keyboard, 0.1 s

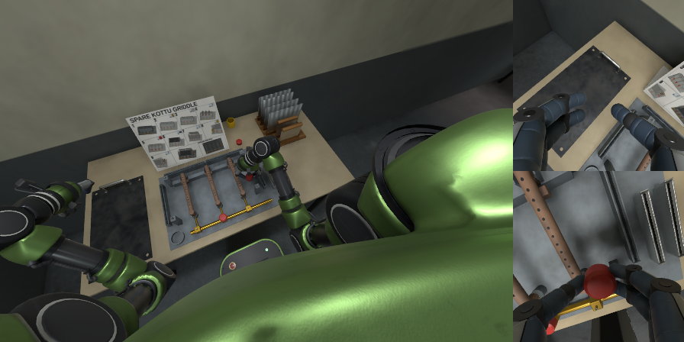R -33 709 358, 0 100 1, 99 0 10, 25, tips 0 -21 144, 12 20 146, -12 21 146. L -556 515 186, -46 83 31, 48 -6 88, 30, tips 0 24 145, 12 -23 147, -12 -23 147. Base. Camera 845, 0 88 48, 100 0 0

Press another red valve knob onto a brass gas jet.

R> a1 f8 s24 q3 x15
